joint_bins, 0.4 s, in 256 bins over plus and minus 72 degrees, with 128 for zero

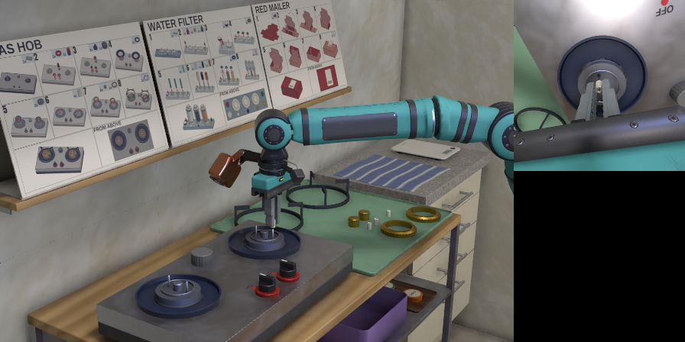R joints -33 23 71 0 86 37, 754 447 153, 0 0 -100, 8 100 0, 11. Camera -75 1906 831, 49 -81 -31, -86 -51 0

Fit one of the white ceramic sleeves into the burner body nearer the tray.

128 128 130 128 126 128 0
